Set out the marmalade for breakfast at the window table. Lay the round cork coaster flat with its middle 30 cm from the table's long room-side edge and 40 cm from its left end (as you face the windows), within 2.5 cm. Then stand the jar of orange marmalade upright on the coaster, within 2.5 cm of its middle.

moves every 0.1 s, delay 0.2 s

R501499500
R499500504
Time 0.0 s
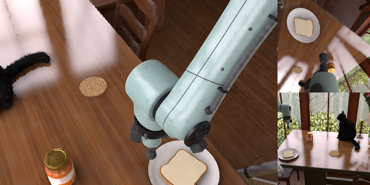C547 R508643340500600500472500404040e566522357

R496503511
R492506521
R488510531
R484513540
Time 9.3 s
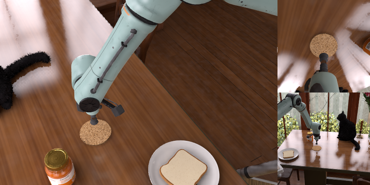C547 R468681396499600500472500404040e529558387

R486467470
R482476462
R481487457
R480494456
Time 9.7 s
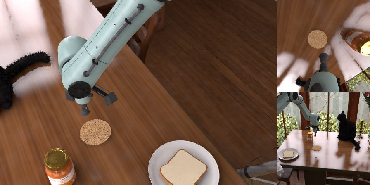C547 R462665385500600500472500404040e533552382

R481499460
R483501464
R486502471
R489502477
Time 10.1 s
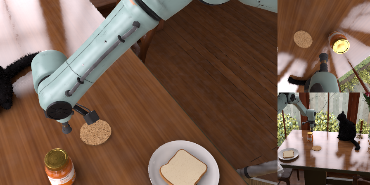C547 R453663367500600500472500404040e531561373

R493503485
R497504491
R499502496
hold
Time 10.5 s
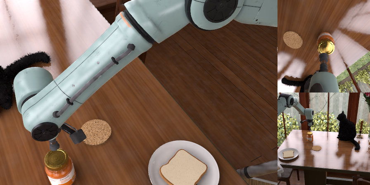C547 R449665358500600500472500404040e529567370

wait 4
R501498501
hold
hold
hold
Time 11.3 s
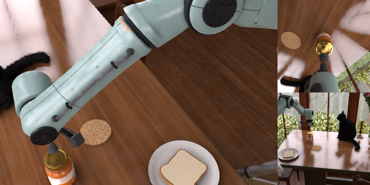C547 R448665357500600500472500404040e529568369

R501503501
R502508501
R502512500
R501513500500500500460
R501512500
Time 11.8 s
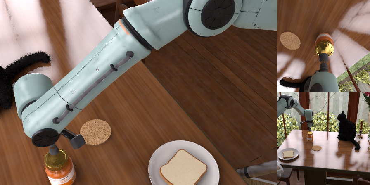C547 R449669357500600500472500404040e529570369

R501510500
R501506500
R501504500
hold
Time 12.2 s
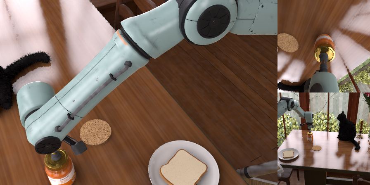C547 R449674357500600500472500404000e528573369

hold
R501495500
R501489502
R503480507
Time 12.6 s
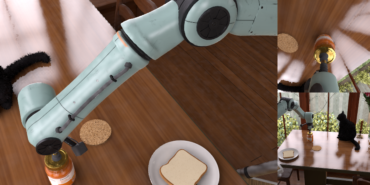C547 R449674357500600500472500404000e528573369

R507476513
R513478523
R517484534
R519491540
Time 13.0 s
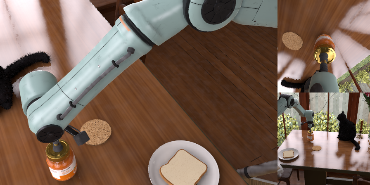C547 R452666363500600500473500404000e530564372

R521495541
R520497539
R518497535
R516499531
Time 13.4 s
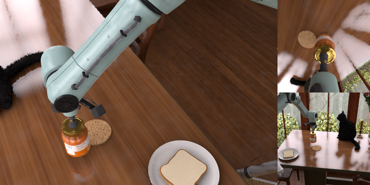C547 R460665381500600500472500404000e532554381

R515501528
R512505522
R509508517
R506511511
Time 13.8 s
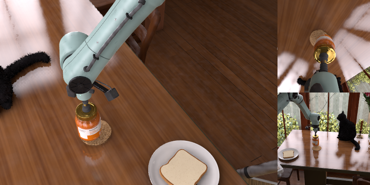C547 R466666393500600500473500404000e533550387

R504510507
R502507503
R501504501
R501501500
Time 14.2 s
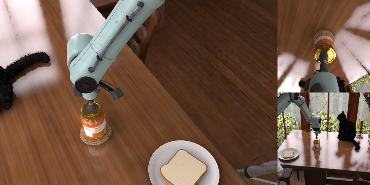C547 R468672397500600500472500404000e532553389

hold
hold
R501500499500500500530
hold
hold
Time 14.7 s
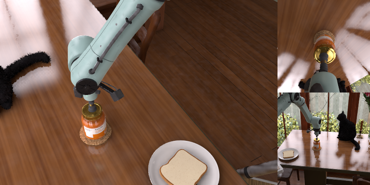C547 R468672397500600500472500404000e531553389

hold
R501499500
hold
hold
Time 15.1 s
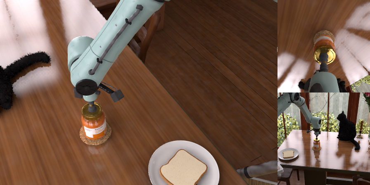C547 R468673397500600500472500404040e531554389

hold
hold
hold
R501499499
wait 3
R501493500
R501486500
R502477500
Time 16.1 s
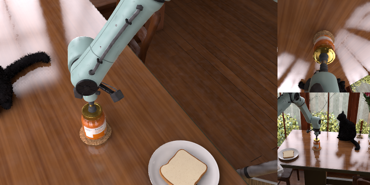C547 R468672396500600500472500404040e532553389

R504470500
R509463500
R514460500
R518464500
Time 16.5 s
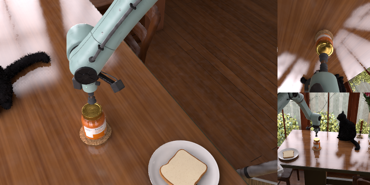C547 R470659396500600500473500404040e537544389

R519470500
R517477500
R515482499
R512488499
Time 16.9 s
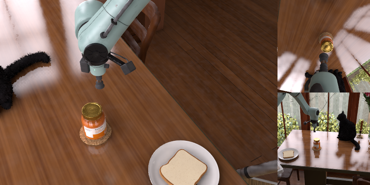C547 R477646396499600500472500404040e545532389

R508492500
R504495500
hold
hold
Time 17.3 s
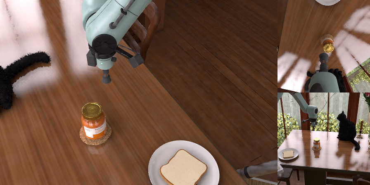C547 R481643396500600500472500404040e549528389

hold
hold
hold
hold
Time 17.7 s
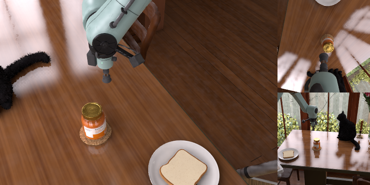C547 R481643396500600500472500404040e549528389

hold
hold
hold
hold
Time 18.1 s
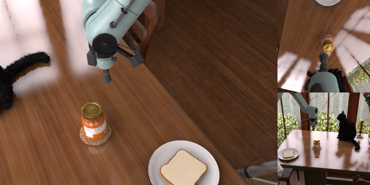C547 R481643396500600500472500404040e549528389

hold
hold
hold
hold
R501499500
done
